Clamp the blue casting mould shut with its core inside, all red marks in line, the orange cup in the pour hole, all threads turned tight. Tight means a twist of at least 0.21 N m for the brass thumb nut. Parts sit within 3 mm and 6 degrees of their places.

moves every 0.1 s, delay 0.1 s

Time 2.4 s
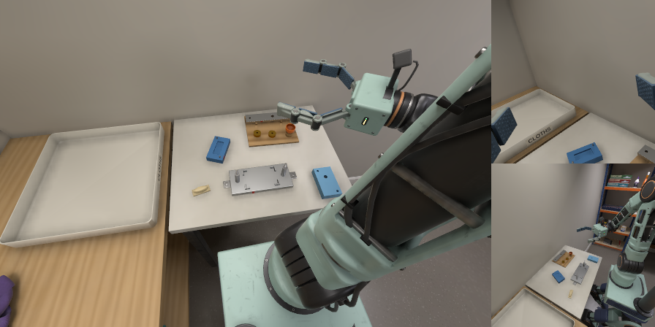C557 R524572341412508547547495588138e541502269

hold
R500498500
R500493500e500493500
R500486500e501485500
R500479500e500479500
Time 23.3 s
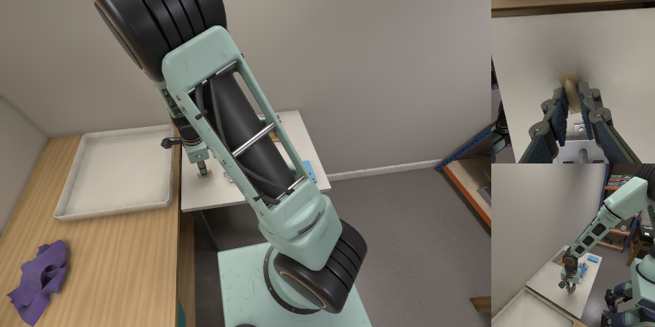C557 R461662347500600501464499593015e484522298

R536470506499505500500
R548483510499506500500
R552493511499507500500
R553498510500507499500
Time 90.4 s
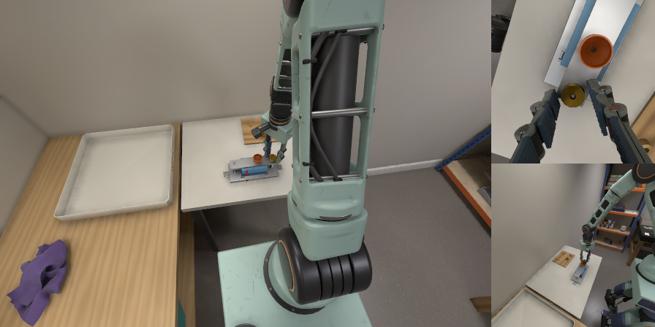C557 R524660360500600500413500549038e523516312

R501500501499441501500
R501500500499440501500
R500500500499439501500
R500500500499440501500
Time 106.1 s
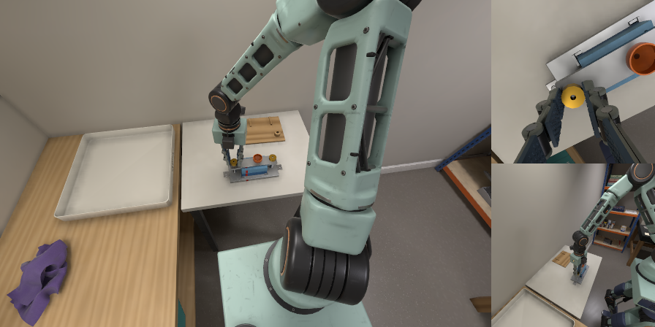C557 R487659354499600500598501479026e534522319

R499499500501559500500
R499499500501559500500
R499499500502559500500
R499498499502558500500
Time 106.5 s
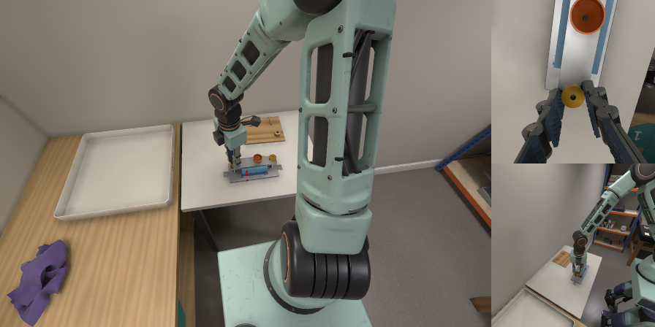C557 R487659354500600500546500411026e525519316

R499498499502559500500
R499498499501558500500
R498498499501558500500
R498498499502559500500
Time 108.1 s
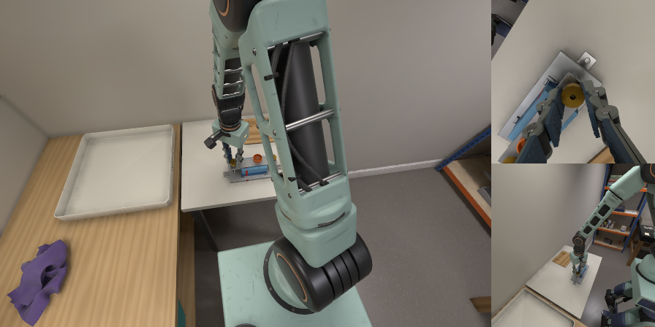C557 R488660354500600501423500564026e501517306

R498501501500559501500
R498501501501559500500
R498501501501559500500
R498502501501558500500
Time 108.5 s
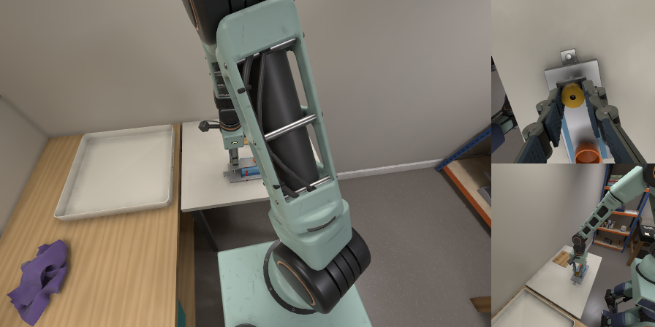C557 R488660354500600500501500600026e494518303

R498502502500559500500
R498501502500559500500
R498501502500558500500
R498502502500559500500
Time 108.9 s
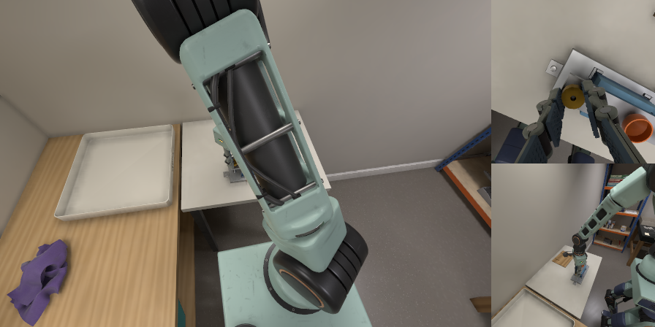C557 R489660354500600501570500572025e488520300

R498502502500556500500
R497502502500534500500
R497502502500512500500
hold
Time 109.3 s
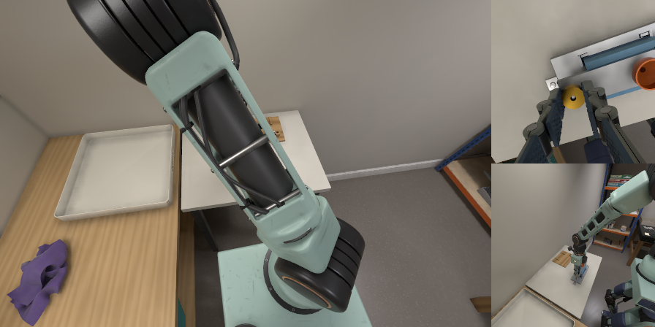C557 R489660355500600501600500505025e480524298

hold
R497502502500500501513
hold
R498501501500499500500
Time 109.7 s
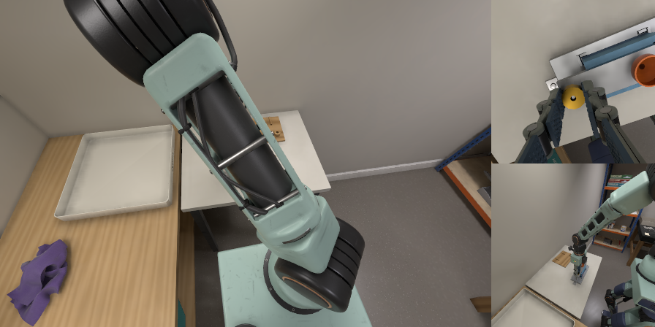C557 R488660355499600501600501504032e480524298

hold
R502499498500486500500
R503498498500462500500
R503498499500446500500
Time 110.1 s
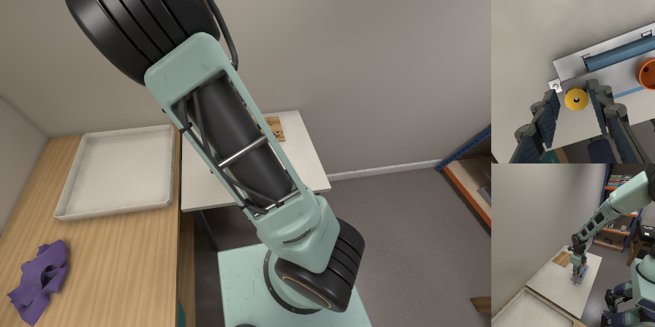C557 R489660355500600501598500520038e483522298

R501499499500441500500
R500500500500440500500
R500499500500440500500
R500499500500440500500
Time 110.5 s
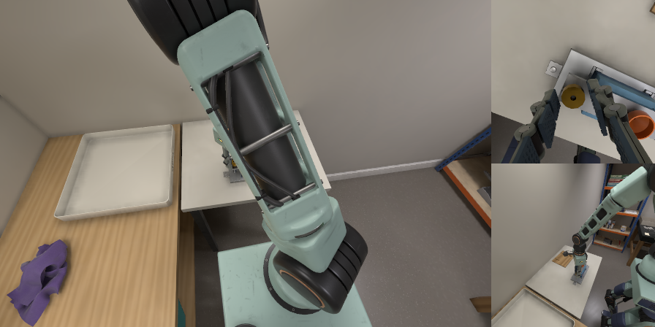C557 R489660354500600501557500582038e490519300

R500500500500440500500
R500500500499440500500
R500500500499440500500
R500500500500440500500
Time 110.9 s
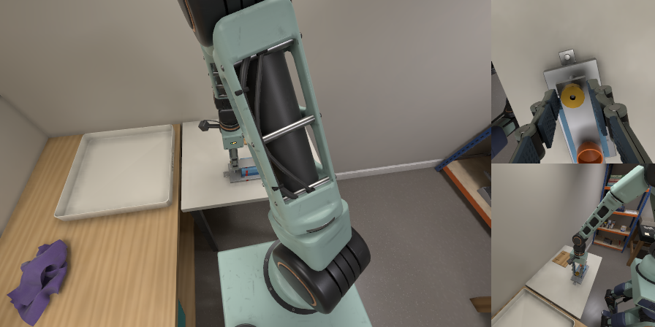C557 R488660354500600500471500596038e497517304

R500500500500440500500
R500500500499439500500
R500500501499441500500
R500500500499440500500
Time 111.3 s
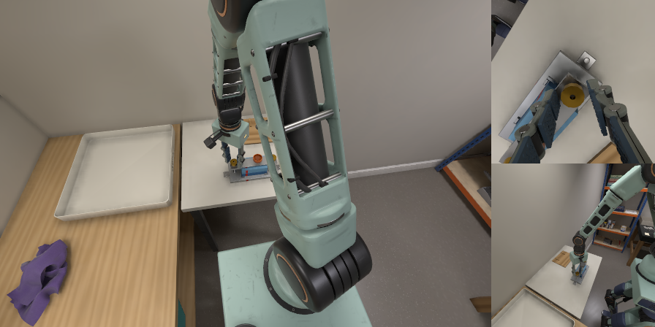C557 R488659354500600500403500526038e506517307

R500500500500440500500
R500500500500441500500
R500500500499441500500
R500500500499441500500
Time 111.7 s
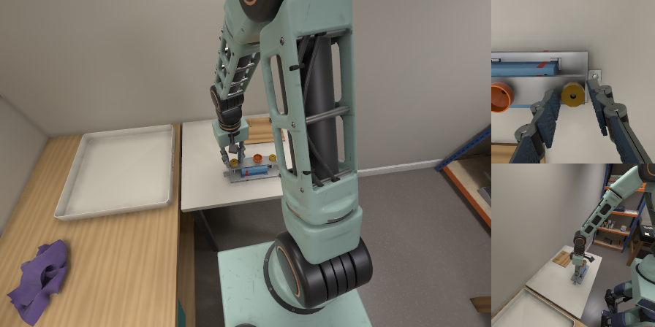C557 R488659354500600501419500441038e513517310

R501500500499439500500
R501500499499440499500
R500500499499440499500
R500500500499441500500
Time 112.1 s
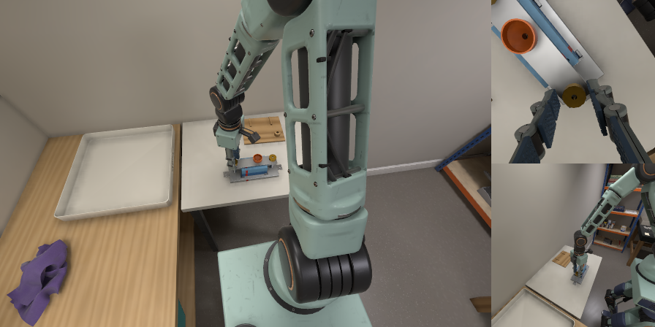C557 R488659354500600501485501401038e519517313

R500500500499441500500
R500500500498441500500
R500500500498440499500e523508510
R501500500499440500500
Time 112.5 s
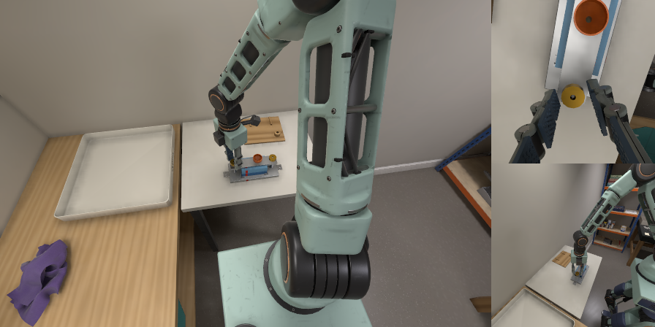C557 R487659354500600500575500434038e530520317

R500500500499440500500
R500500500499454500462
R500500500499477500500
hold
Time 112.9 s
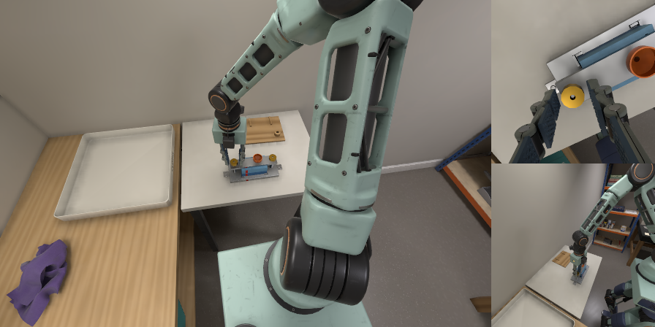C557 R487658354500600500600500500036e536523320

hold
hold
hold
R501500500501514500500
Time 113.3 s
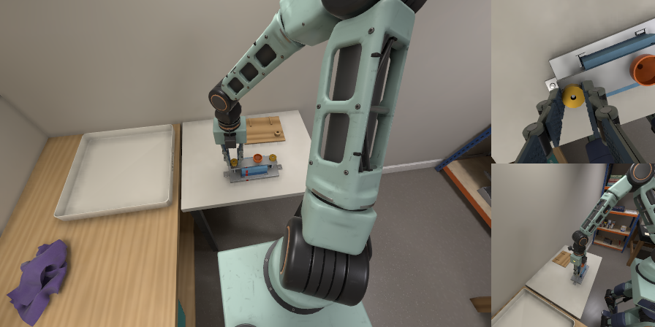C557 R487658354500600500600500505025e536523320

R501500500501538500500
R501500500501555500500
R500500500501560500500
R500500500502560500500
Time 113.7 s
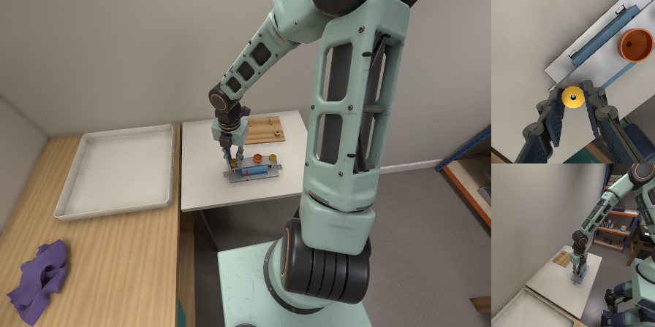C557 R487658354500600500586500449025e530520317

R500500500502560500500
R500500500502560500500
R500500500502561500500
R500501501502560500500
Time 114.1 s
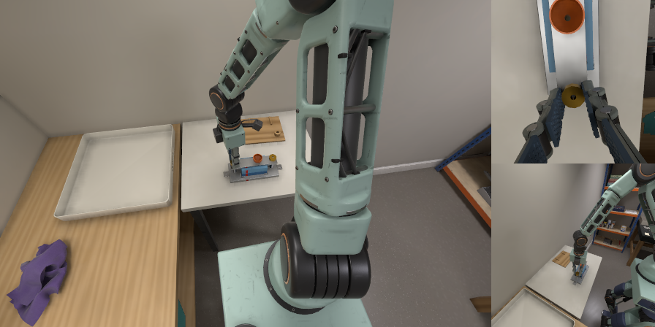C557 R488659354500600500513500401025e522518314

R500501501502559500500
R500501501502559500500
R500501501502561499500
R500501501501560499500
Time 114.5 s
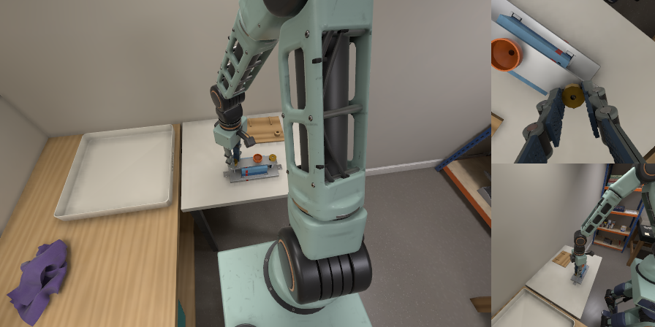C557 R488659354499600500431499427025e514517311

R500501501501560499500
R500501501501559499500
R500501501501560499500
R500501501501560499500
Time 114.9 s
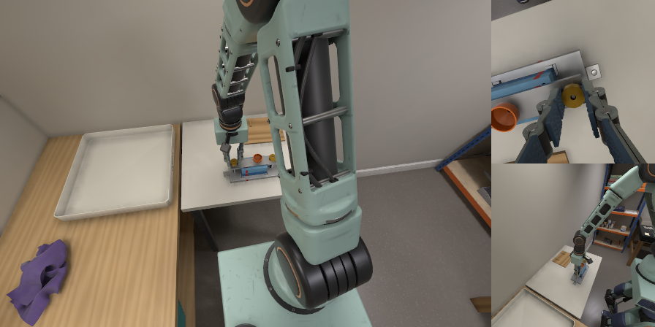C557 R488659354499600499400499498025e509516309

R500501501501560499500
R500501501501560499500
R500501501501559499500
R500501501500559499500
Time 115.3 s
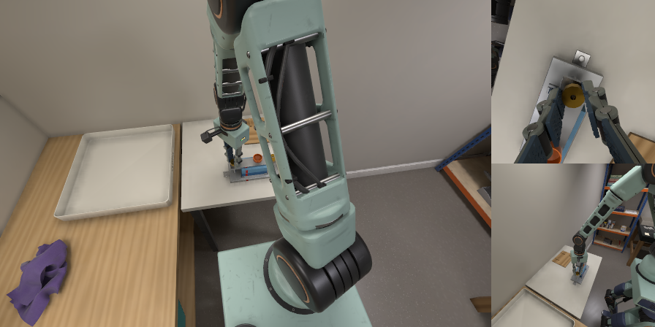C557 R488659354499600500436499577025e502517305

R500501501500560499500
R500501501500560499500
R500501501500561499500
R500501501500561499500
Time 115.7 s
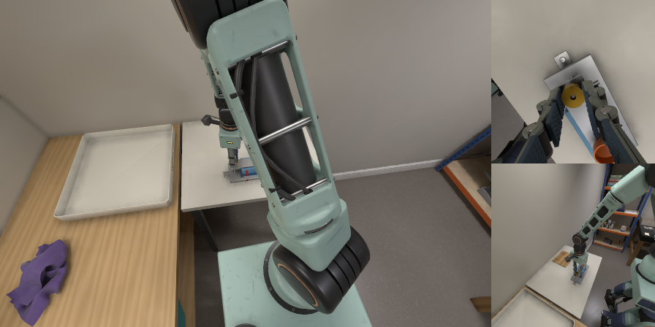C557 R488659354499600500519500598025e494518302

R501501500499560499500
R501501500499560499500
R501501500499559499500
R500501500500546500500
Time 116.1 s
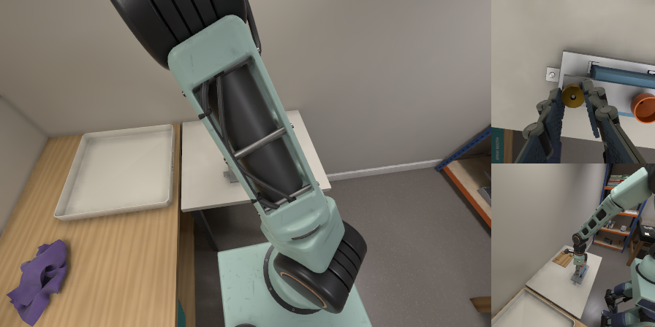C557 R489659354499600500594500535025e483522298

R500501500500522500500
R500501500500506500500
hold
hold
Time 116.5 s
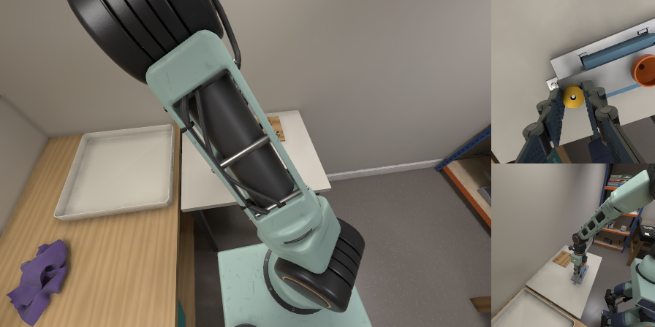C557 R489660354499600501600500504025e481523297

R500501500500500500513
hold
hold
hold
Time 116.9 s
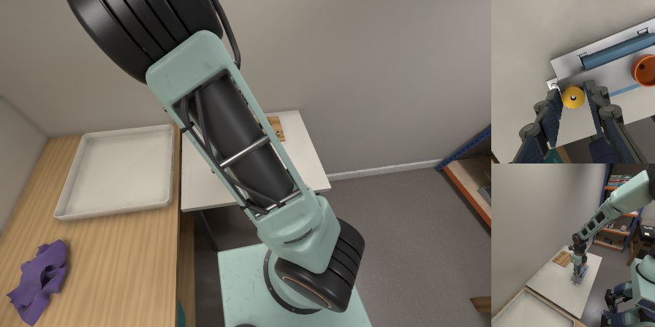C557 R489660354500600501600500504038e481523297

R500500500500486500500
R500500500500462500500
R500500500500446500500
R500500500500441500500
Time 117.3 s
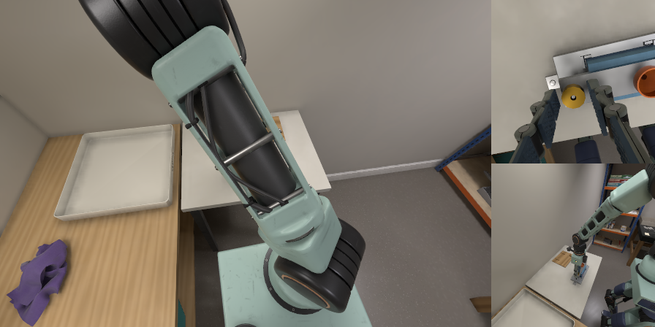C557 R489660354500600500596500529038e484522298

R500500500500440500500
R500499500500439500500
R500499500500439500500
R500500500500440500500
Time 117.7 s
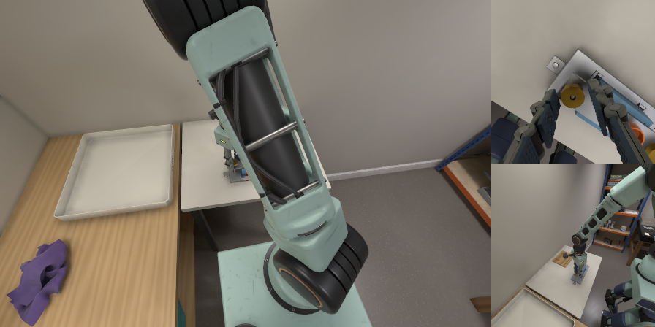C557 R489660354500600500526500597038e494518302

R500500500500441500500
R500500500500440500500
R500500500499441500500
R500500500499441500500
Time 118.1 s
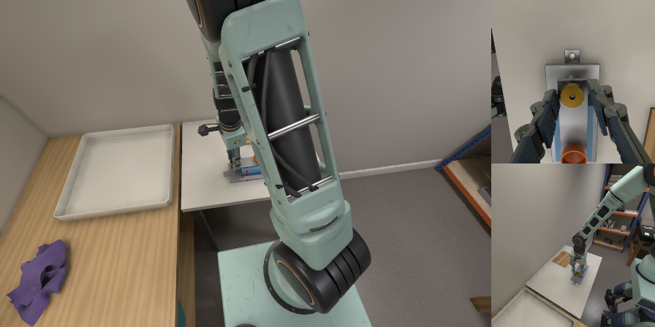C557 R488660354500600501450499587038e499517304

R500500500499440500500
R500500500499440500500
R500500500499441500500
R500500500499441500500
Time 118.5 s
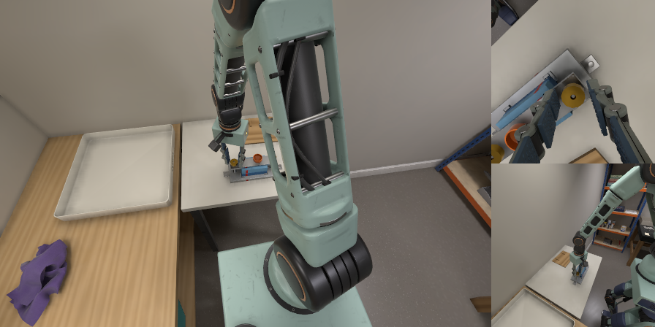C557 R488659354500600500400500504038e508516308

R500500500499440500500
R500500500499441500500
R500500500499440500500
R500500500499440500500
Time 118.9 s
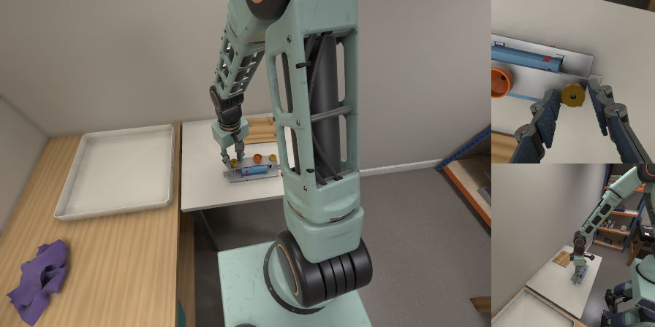C557 R488659354500600500427500432038e514517310

R501500500499440500500
R501500500499441500500
R500500500499441500500
R500500500499440500500
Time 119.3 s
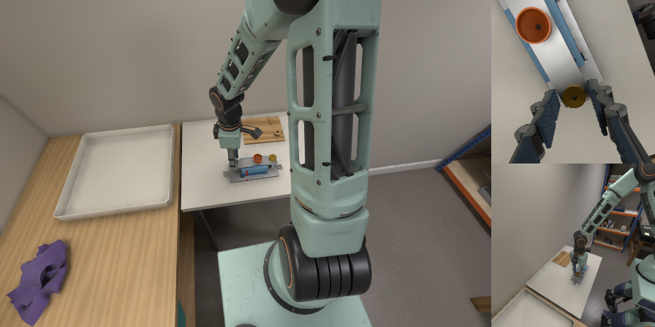C557 R488659354500600500507500400038e521518313

R500500500499441500500
R500500500499440500500e522507510
R500500499499440499500
R500500500499440499500
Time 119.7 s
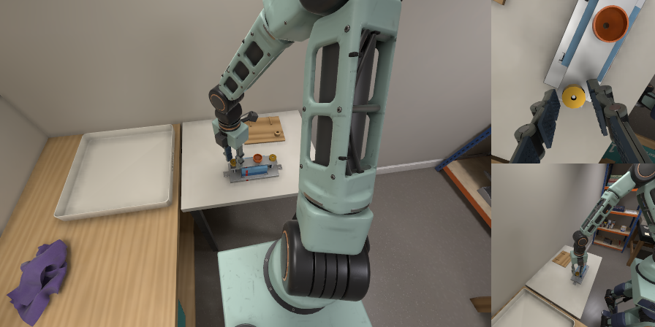C557 R487659354500600501588501453038e532521318

R500500500499453500462
R500500500499477500500
hold
hold
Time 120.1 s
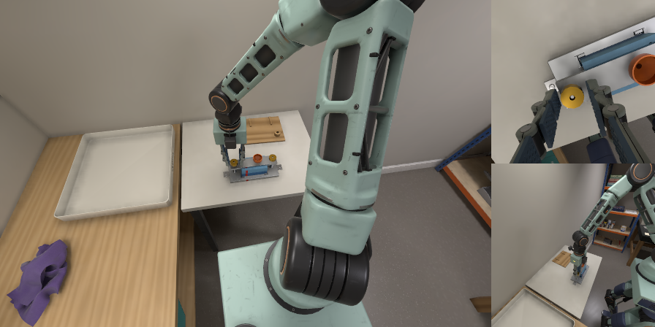C557 R487659354500600500600500505027e536523320

hold
hold
R501500500500514500500
R501500500501538500500
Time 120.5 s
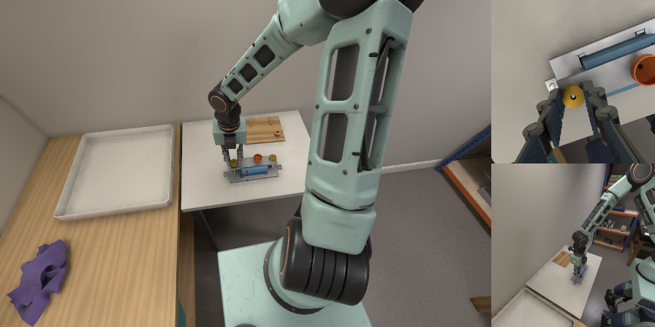C557 R487659354500600500600500505025e536523320

R501500500501554500500
R501500500502560500500
R500500500502561500500
R500500500502560500500
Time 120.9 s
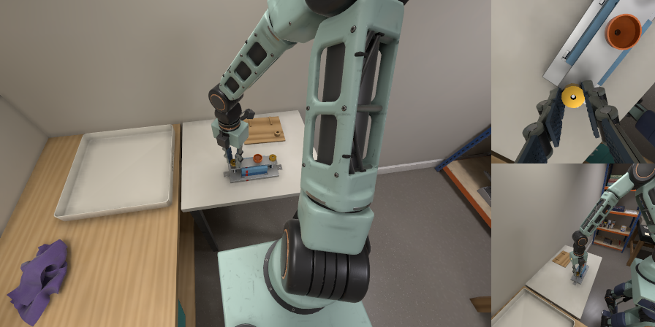C557 R487659354500600500573500431025e527520316

R500500500502560500500
R500500501502560500500
R500500501502560500500
R500500501502560500500
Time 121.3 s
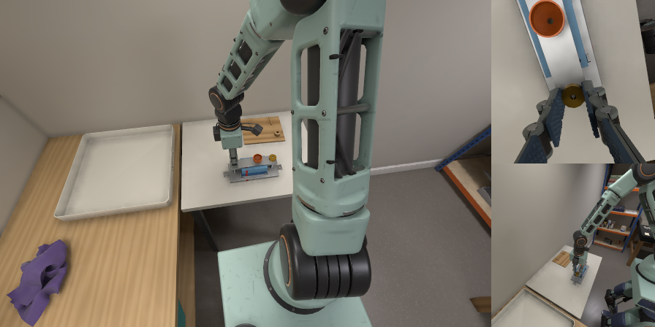C557 R488659354500600499491499400025e520518313

R500501501502560500500
R500501501502560500500
R500501501502560499500
R500501501502560499500
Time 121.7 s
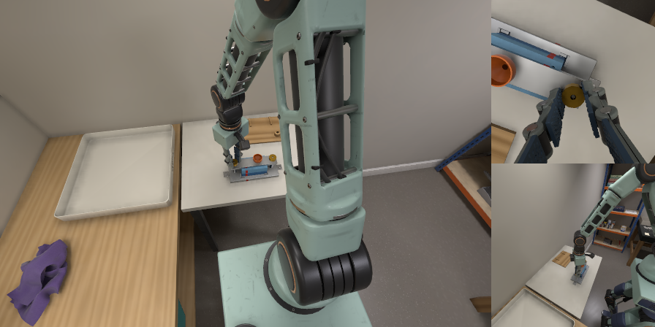C557 R488659354499600499424499436025e514517311

R500501501501560499500
R500501501501560499500
R500501501501560499500
R500501501501560499500
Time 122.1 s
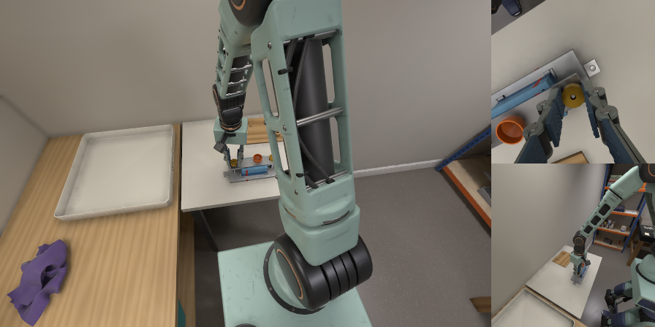C557 R488660354499600500405499531025e505517307

R500501501501559499500
R500501501501560499500
R500501501500560499500
R500501501500560499500
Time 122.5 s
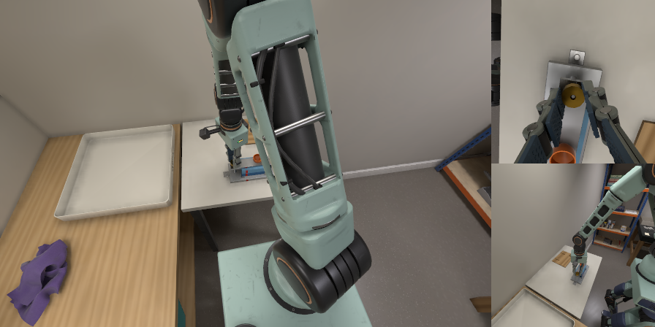C557 R488660354499600500454499589025e500517305

R500501501500560499500
R500501501500559499500
R500501501500560499500
R500501501500560499500
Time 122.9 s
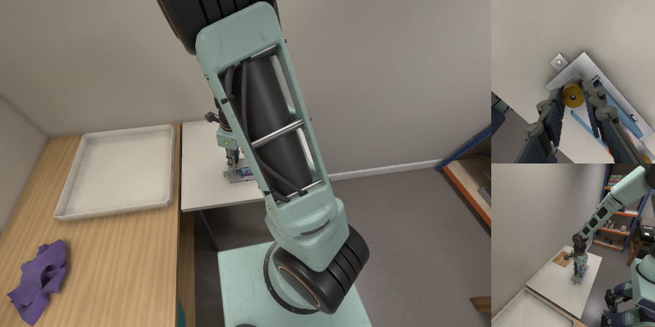C557 R489660354499600501541500591025e492519302

R500501501499559499500
R500501501499560500500
R500501501500546500500
R500501500500523500500
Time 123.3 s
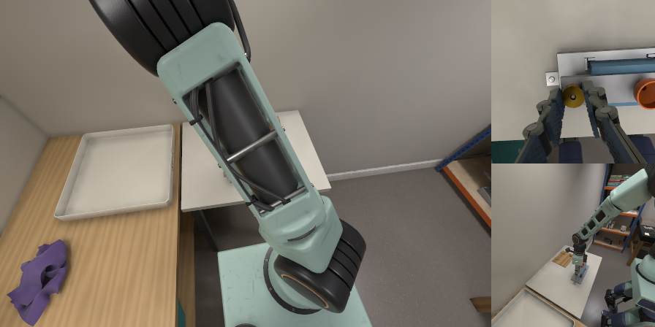C557 R489660354500600500599500516025e481523297

hold
hold
R500501501500500500513
hold
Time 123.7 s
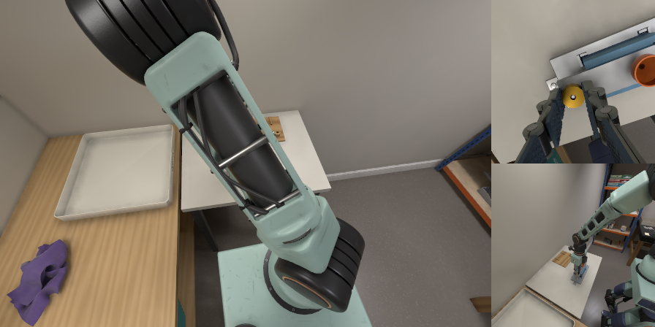C557 R489660354500600500600500504025e481523297

R500501500
hold
R500500499500495500500
R500500499500474500500
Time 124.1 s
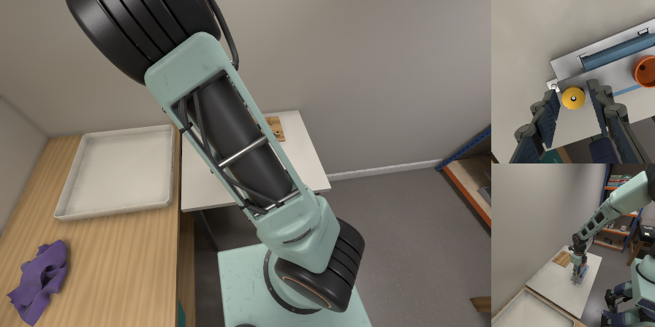C557 R489660355500600501600500505038e481523297

R500500499500453500500
R500500500500443500500
R500500500500440500500
R500500500500440500500
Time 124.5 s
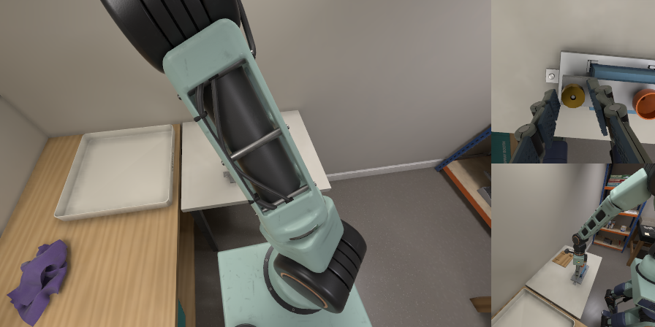C557 R489660354500600500581500559038e486521299

R500500500500439500500
R500500501500439500500
R500500500500440500500
R500499500500441500500
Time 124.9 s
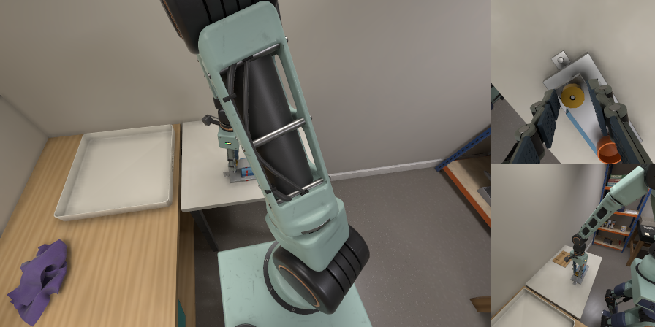C557 R489660354500600500493500600038e496518303

R500500499499440500500
R500500500499440500500
R500500501499440500500
R500500500500440500500
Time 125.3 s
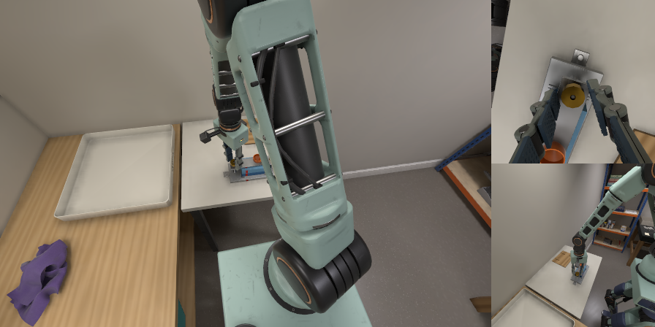C557 R488660354500600500424500565038e502517306

R500500500500441500500
R500500500499441500500
R500500500499441500500
R500500500499441500500
